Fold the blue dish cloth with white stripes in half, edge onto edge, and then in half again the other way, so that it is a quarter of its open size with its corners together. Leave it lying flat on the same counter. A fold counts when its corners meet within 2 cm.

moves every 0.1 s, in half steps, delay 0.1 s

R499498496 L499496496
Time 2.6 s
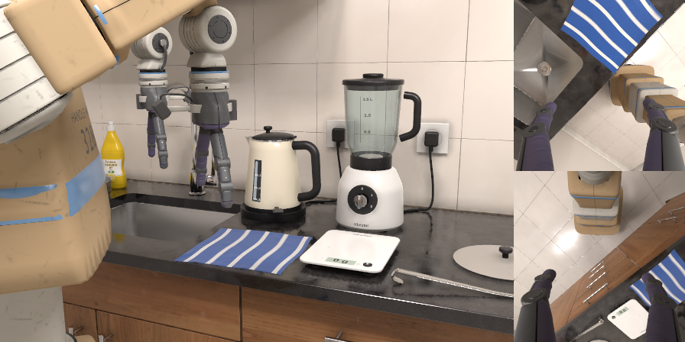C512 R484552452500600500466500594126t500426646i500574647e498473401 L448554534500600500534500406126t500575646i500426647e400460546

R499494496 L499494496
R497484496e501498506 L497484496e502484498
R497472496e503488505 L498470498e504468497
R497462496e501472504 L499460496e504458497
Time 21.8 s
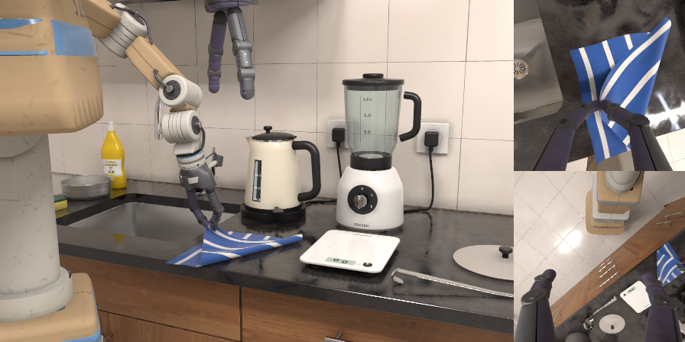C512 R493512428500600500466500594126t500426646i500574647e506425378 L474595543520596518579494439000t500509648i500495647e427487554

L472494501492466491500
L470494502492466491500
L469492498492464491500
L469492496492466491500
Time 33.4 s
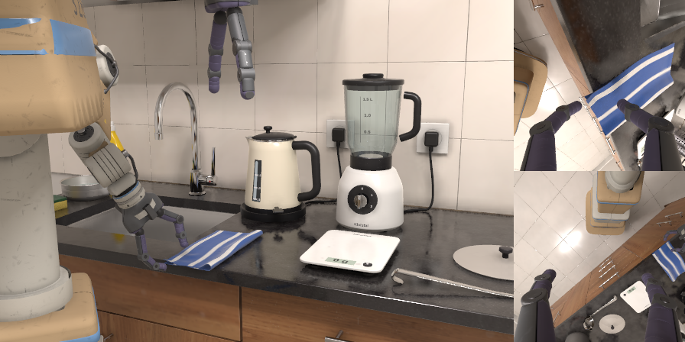C512 R493512428500600500466500594126t500426646i500574647e506425378 L456604518545586526558451565053t500535646i500466647e413508547

L507522505508510500500e490516490
L509518515
L511508522
L508500521
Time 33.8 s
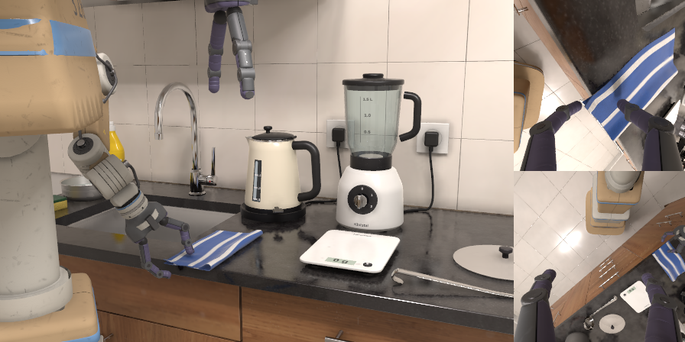C512 R493512428500600500466500594126t500426646i500574647e506425378 L459608519547584527563446556053t500535646i500466647e412511544

L504496509
L500496502
hold
hold
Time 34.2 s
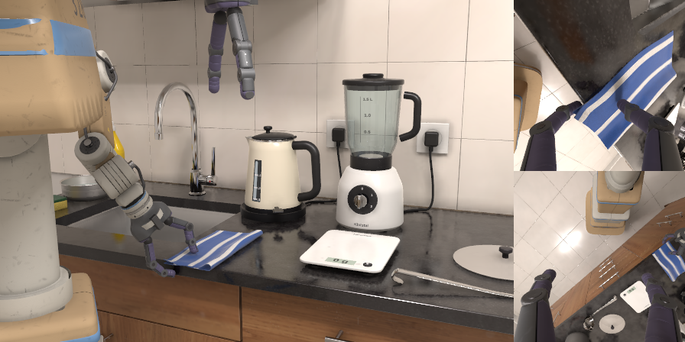C512 R493512428500600500466500594126t500426646i500574647e506425378 L460608522547584527563446556053t500535646i500466647e412510546

L495494495t500495500i500505500
L492492491
L490490492t500495500i500505500
L490490492t500495500i500505500
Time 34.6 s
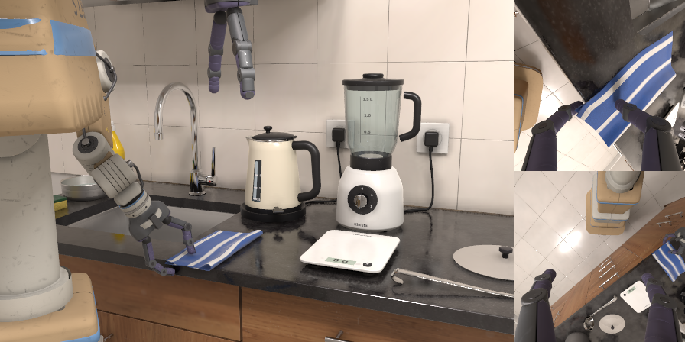C512 R493512428500600500466500594126t500426646i500574647e506425378 L459608522547584527563446556047t500532646i500469647e411510546

L492492491t500495500i500505500
L492492491t500495500i500505500
L492492491t500495500i500505500
L493492493t500495500i500505500
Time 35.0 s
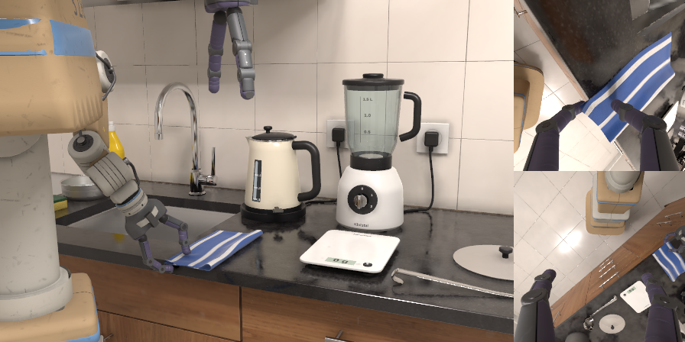C512 R493512428500600500466500594126t500426646i500574647e506425378 L458606520547584527563447556034t500525646i500475647e411510546

L495494493t500495500i500505500
L495494493t500495500i500505500
L495494493t500495500i500505500
L495494495t500495500i500505500
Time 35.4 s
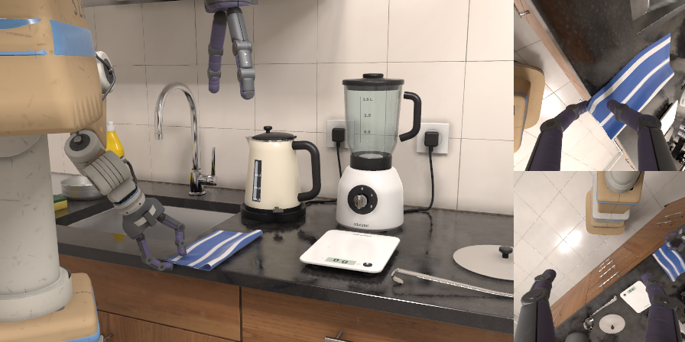C512 R493512428500600500466500594126t500426646i500574647e506425378 L457606520547584527563447556023t500519646i500480647e411510546

L495494497t500495500i500505500
L497494496t500495500i500505500
L497496496t500495500i500505500
L497496496t500495500i500505500
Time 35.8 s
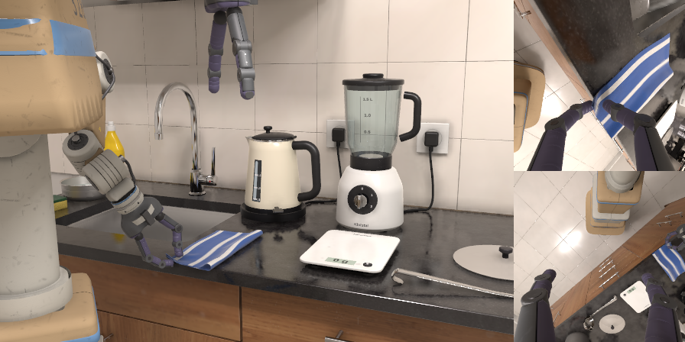C512 R493512428500600500466500594126t500426646i500574647e506425378 L456605519547584527563447556010t500512646i500486647e411510546

Lt500495500i500505500
Lt500495500i500505500
Lt500495500i500505500
Lt500494500i500506500
Lt500493499i500507499
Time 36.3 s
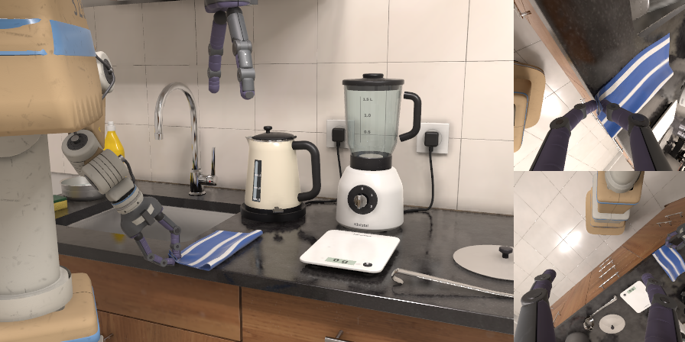C512 R493512428500600500466500594126t500426646i500574647e506425378 L456605519547584527563446556000t500507647i500490648e411510546

Lt500496498i500505498
Lt500486493i500520491
L502492498498498500500t500478488i500532482
L513468506490490502500t500472483i500539475
L529444513480482502500
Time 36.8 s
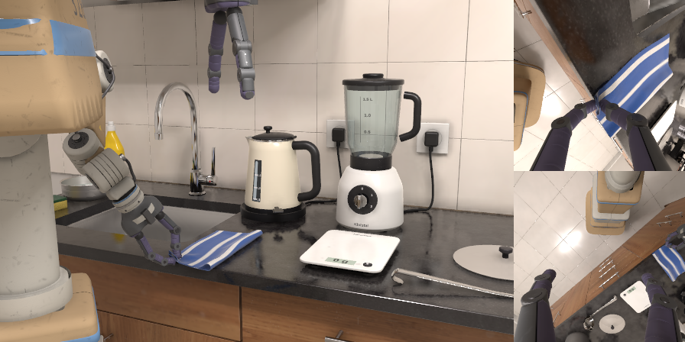C512 R493512428500600500466500594126t500426646i500574647e506425378 L456605519547584527563447557000t500507648i500490648e411510546

L545438522478476502500t500473484i500538476
L554448528478474504500i500538475
L560462535478474504500
L561472541476472505500
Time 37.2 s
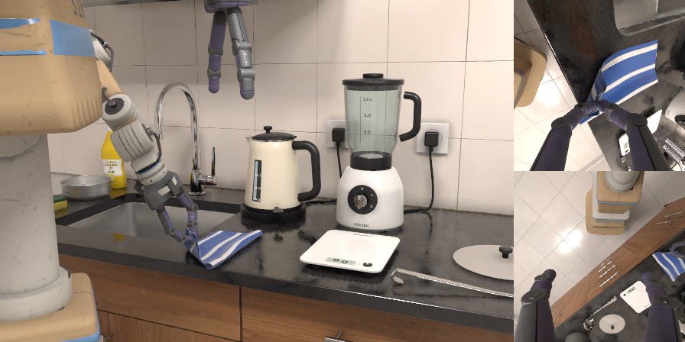C512 R493512428500600500466500594126t500426646i500574647e506425378 L467593525541589520551459575000t500506647i500490648e408500553

L553482543478470504500
L545490542480468502500
L537494542482468500500
L529494541482468500500
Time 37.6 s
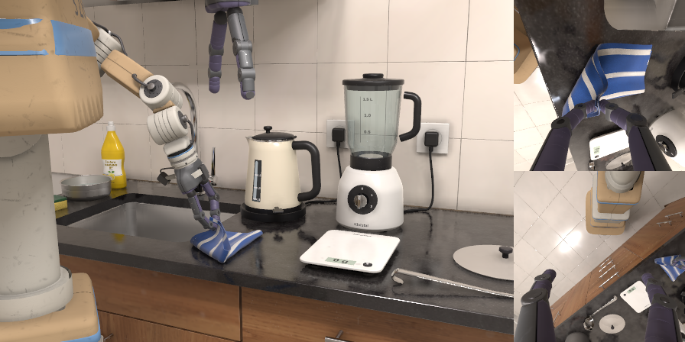C512 R493512428500600500466500594126t500426646i500574647e506425378 L479590534536592514533473591000t500506647i500490648e413497553

L520494539483468497500e511490502
L511496537485468495500
L503500534484468493500
L497502535484468491500
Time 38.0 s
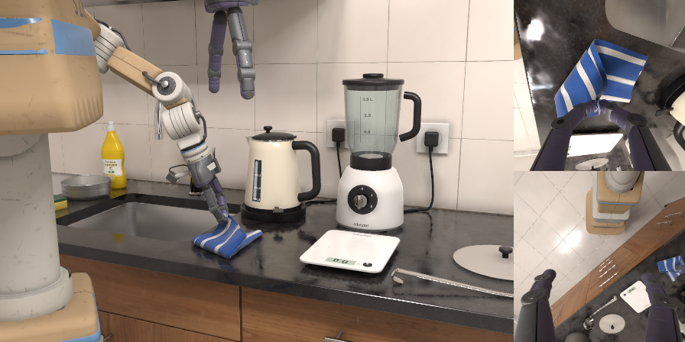C512 R493512428500600500466500594126t500426646i500574647e506425378 L483590543535593511509485598000t500506647i500490648e414495554

L495502536484468491500
L493502536486468491500
L489508537486468489500
L488510541486468489500
